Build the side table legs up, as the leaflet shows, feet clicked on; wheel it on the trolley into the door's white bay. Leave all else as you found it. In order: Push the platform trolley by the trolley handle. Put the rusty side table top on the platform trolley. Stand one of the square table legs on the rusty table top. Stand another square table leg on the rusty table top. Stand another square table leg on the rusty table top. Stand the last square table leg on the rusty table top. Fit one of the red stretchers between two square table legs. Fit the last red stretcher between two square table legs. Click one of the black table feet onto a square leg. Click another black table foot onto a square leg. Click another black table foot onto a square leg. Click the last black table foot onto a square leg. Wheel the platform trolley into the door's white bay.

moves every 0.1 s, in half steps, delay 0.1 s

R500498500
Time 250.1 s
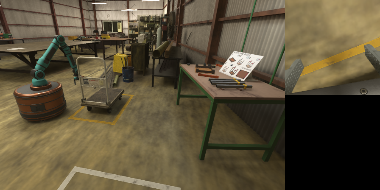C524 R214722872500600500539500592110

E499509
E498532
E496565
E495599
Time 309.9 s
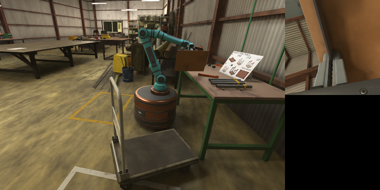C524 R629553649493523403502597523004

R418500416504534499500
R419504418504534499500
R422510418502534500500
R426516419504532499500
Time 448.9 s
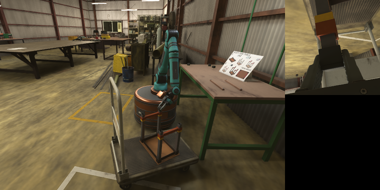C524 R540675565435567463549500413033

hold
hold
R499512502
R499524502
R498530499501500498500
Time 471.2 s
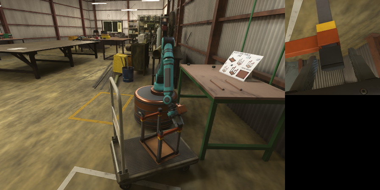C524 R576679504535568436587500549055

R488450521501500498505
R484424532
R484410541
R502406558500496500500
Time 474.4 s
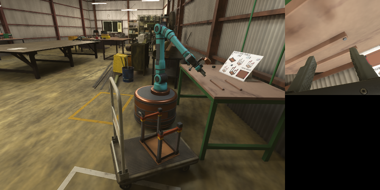C524 R665605629572568486530488595060

R576484611501482502500
R575486613500484500500
R574488614500484500500
R571490618500484500500
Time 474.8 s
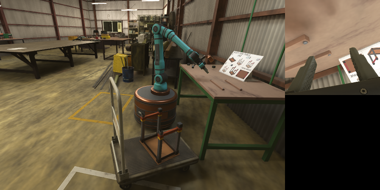C524 R679602649572569493520489597060

R570490617498484500500
R569490619500484500500
R568492618500482500500
R568494619500482500500
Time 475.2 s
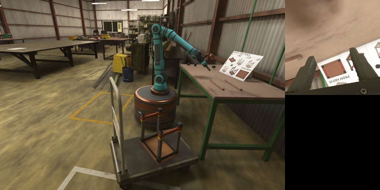C524 R694601673572569500510490599060

R566494619500482502500
R567494618500482502500
R568496618500482502500
R569498620498482502500
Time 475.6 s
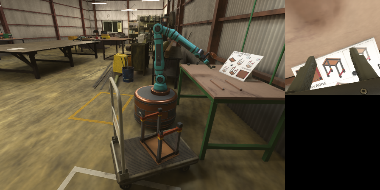C524 R704601692571570506501491600060

R567498619498482504500
R566498619500484504500
R567500619500484504500
R567500619498484504500
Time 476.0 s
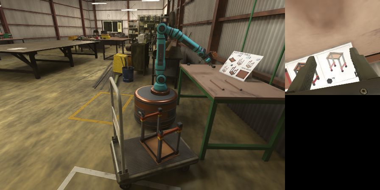C524 R716601713568572512490492599060

R566502619498484504500
R566502621497484504500
R567502621497484506500
R567504621497484506500
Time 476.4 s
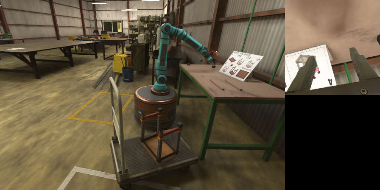C524 R730602737564575518480494598060

R564504618496484507500
R564506618494486507500
R564504618494486507500
R562506618493488509500
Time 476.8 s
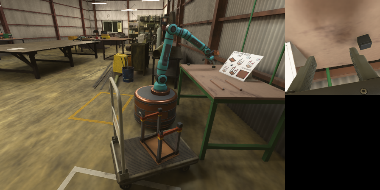C524 R740603756559578520472496596060

R559504613493488508500
R550504597494490506500
R538502573494494504500
R521498542
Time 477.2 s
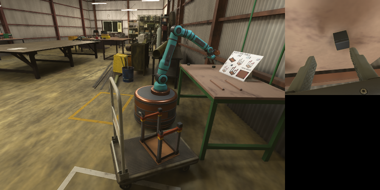C524 R753604778553582520465500594060

hold
hold
hold
R499498497500498500500
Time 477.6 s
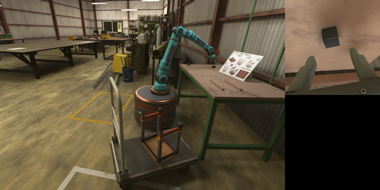C524 R754604782553583520465500594060

hold
hold
hold
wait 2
R497496497
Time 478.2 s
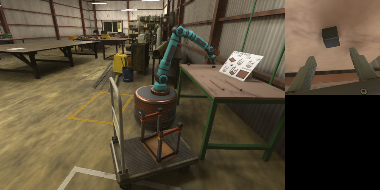C524 R755604782552583520464500593060

R495496496
hold
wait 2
R507520503500502500500
R515540506
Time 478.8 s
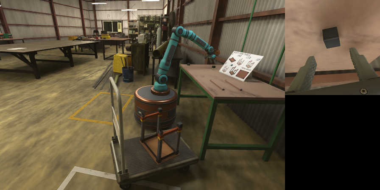C524 R754604782552583520464500593060

R521554508500504500500
R519548507
R513536505
R509528503
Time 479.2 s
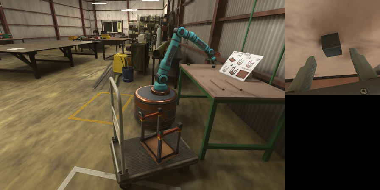C524 R757613783553583519466500594060

R506522502
R506520502
R508520503
R508520501
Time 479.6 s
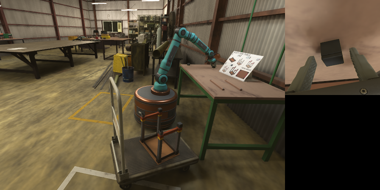C524 R759619784553583519466500594060

R504512499
hold
hold
R498496499500500500460
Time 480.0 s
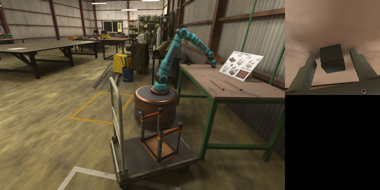C524 R760621784553583519466500594060

R498498499500500500460
R498498499500500500460
R498496499500500500463
hold
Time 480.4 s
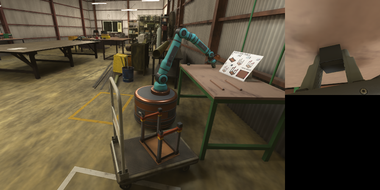C524 R760621784553583519466501594033

hold
R499492497
R499472497
R498450499
R498432499
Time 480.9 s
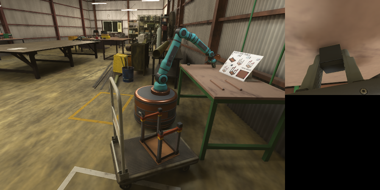C524 R760617784552583519466501594033

R498434499
R499454497
hold
hold
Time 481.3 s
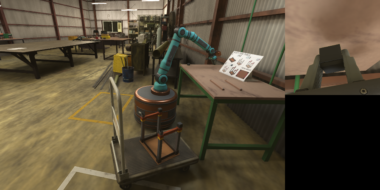C524 R760609784552583519466501594033

R498496499
R498496499
R496496494501502498500
R483494470499508497500
R464490440498514495500
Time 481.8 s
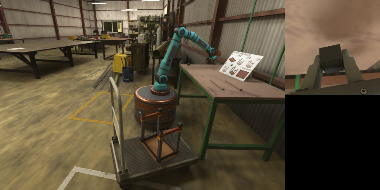C524 R760609783553583518467501595033

R446486412496522494500
R435486393494526492500
R432486386494528492500
R429488381493528494500
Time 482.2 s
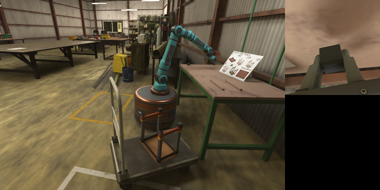C524 R751607768558581509480504598033

R429486381493528495500
R428488381493528495500
R427488382493528493500
R426488382492530494500
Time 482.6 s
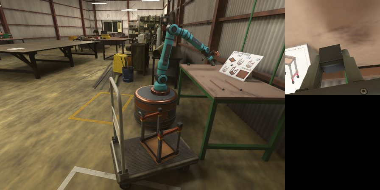C524 R738605746562578496497508600033

R425488381492530494500
R425488383492532496500
R425490382492532497500
R425492383490532497500
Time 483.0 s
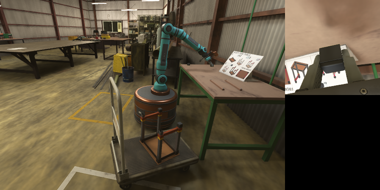C524 R724603725562576481516511598033

R423492382489534496500
R422492383491534496500
R421492384491536497500
R419494382491536499500
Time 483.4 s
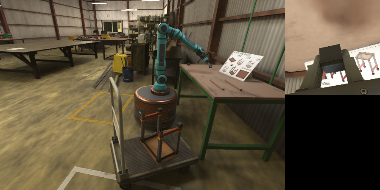C524 R709602701558572463538516591033

R418496383491536499500
R418496384491536500500
R417496386491538500500
R418496387491540501500
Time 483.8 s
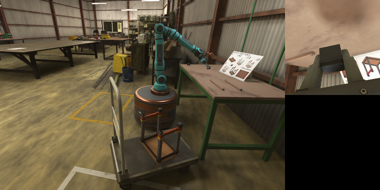C524 R696602683550570449555519581033

R416498385493540500500
R415498386493540501500
R415498387494540503500
R413500388494540503500
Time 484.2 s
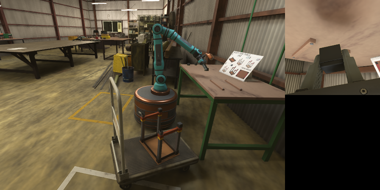C524 R681602662536568436573522564033

R411500391495540503500
R410502393496540502500
R409502393498538503500
R409504395498538504500
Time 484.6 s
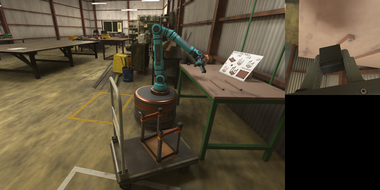C524 R665603642518567428586524544033

R405506397496538503500
R405508400497538501500
R402512403497538501500
R401514406498536501500
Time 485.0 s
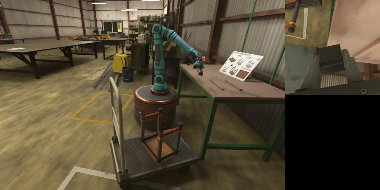C524 R648605623501567426594524523033

R399516409498536502500
R396516413498534500500
R394520415498534500500
R392522419498534500500
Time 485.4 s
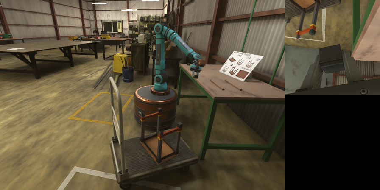C524 R627609605483567428597524500033

R390524423498532498500
R389526426500532498500
R388530430500530498500
R388532433498530498500
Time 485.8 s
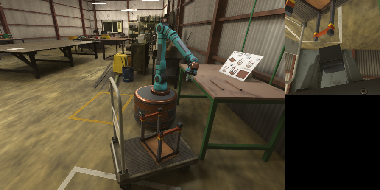C524 R610613593472567432596523483033

R385534436497528496500
R386534440497528495500
R383536444498528494500
R383538445498528494500
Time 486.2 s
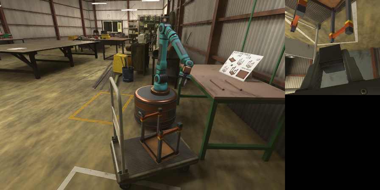C524 R587621580461568438591519464033

R382540448498526494500
R383542450499526494500
R382544452499526494500
R383546452501526493500
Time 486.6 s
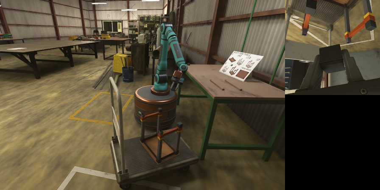C524 R565629570455570444585515449033

R383546453500526493500
R384546454502526492500
R385546452500526490500
R385546453500526490500
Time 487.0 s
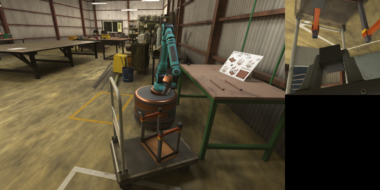C524 R547637563451573452577511438033

R386548452501528489500
R386550452502528490500
R387550451503526489500
R386550452502526489500
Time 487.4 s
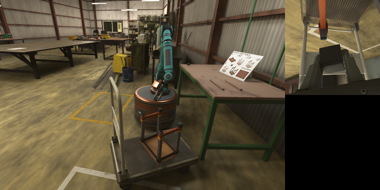C524 R524647553449577462565506424033

R387552453500526487500
R392558456500526487500
R405564461499522487500
R423568468499518490500
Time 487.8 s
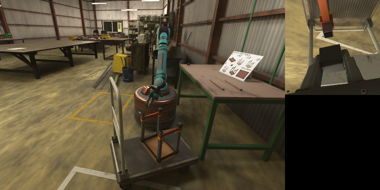C524 R507656545450581470554502416033

R453564481
R479556492
R496534500
hold
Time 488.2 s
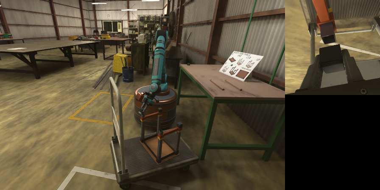C524 R498669542451583473549500413033

hold
hold
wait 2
R503498504
hold
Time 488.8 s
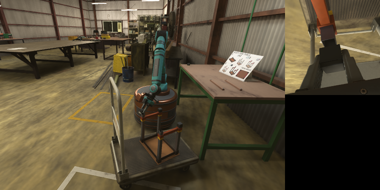C524 R499669542451583473549500413033

hold
hold
R500508500499500502500
R502516501498500503500
R502522501
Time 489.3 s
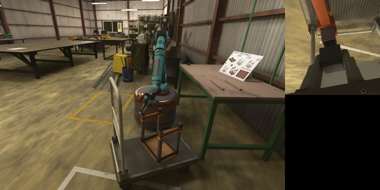C524 R499670542451583473549500413033

R501520503
R499520502
R499518502
hold
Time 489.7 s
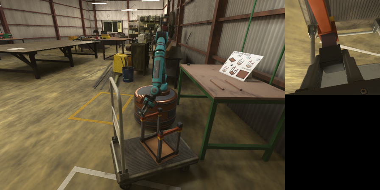C524 R499674542450582472549500413033

R499504502
hold
hold
hold
R500512500
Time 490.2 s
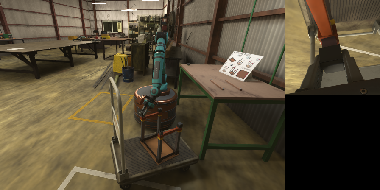C524 R499676542450582472549500413033

R500524500
R498532499
R497526501
R497516501501500498500
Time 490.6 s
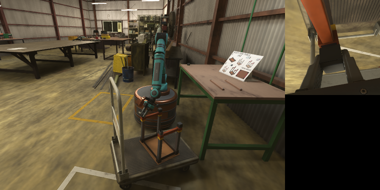C524 R499679542450582473549500413033

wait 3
R498514499
R498504499498500503500
R500494500
R500492500
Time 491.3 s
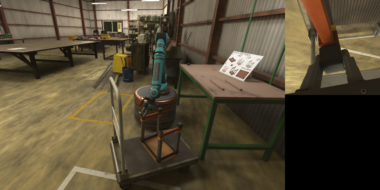C524 R499679542451583473549500413033

hold
hold
hold
R500494500498500503522
R500496500
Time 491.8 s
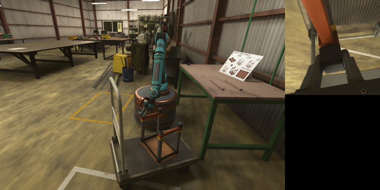C524 R499679542451583473549500413033

hold
R499496502
R504476505
R513452510500500500505
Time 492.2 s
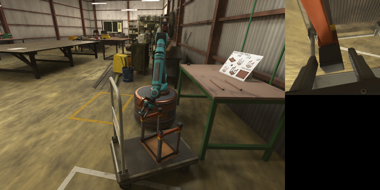C524 R499679542450582472549500413055

R523424513
R529408518
R539396524499496502500
R550394533500492504500
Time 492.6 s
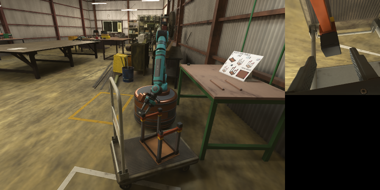C524 R503668544450582472549500413060

R564398541501486507500
R573406550501482510500
R578412556502478513500
R581418559503474514500
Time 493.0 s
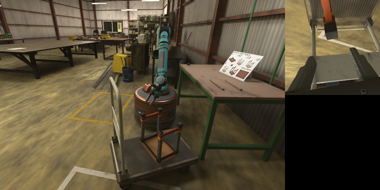C524 R515647552448579467557503418060

R583420559502474514500
R583422560500474513500
R584422561500474513500
R585424562500474511500
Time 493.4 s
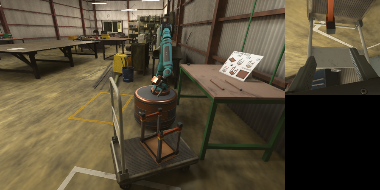C524 R529634562447575461568509427060

R585424562503474511500
R584426561502474511500
R586426561502474509500
R586428562502474509500
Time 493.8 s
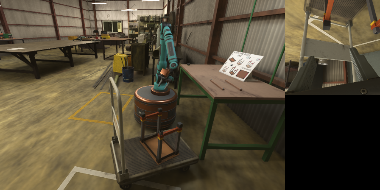C524 R545620573448571452578516439060

R587426563503472508500
R588428564503472508500
R587430567504472507500
R587432569504472507500
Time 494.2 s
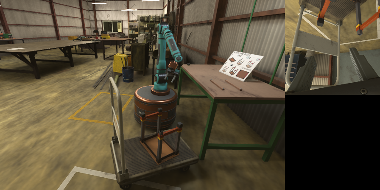C524 R561607585453569445586521454060

R588434571503472507500
R588436573504470505500
R588438576504470505500
R587440579504468505500
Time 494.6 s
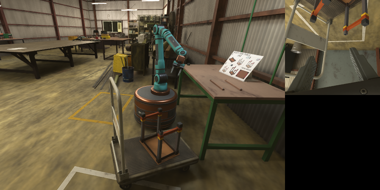C524 R580594600461568438592528473060

R586444582503466503500
R586448584503466503500
R585452588502464502500
R584456590502464502500
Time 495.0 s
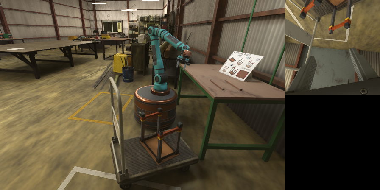C524 R594585613471568432595531490060

R581458596502462500500
R581462599504460500500
R579466602504458498500
R579470604502456498500
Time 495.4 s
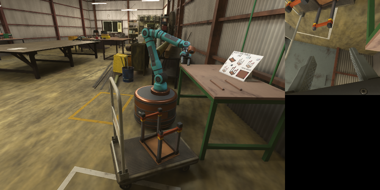C524 R611577633489568427593533516060

R576474606502456498500
R575478608503456497500
R573482611505456498500
R571486612506454496500
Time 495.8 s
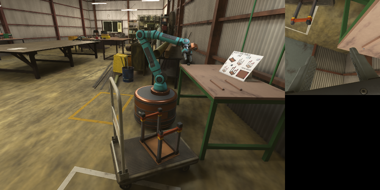C524 R623573650506568427587532538060

R569490613506454497500
R566494614505454496500
R564498616505454496500
R561502617508454496500
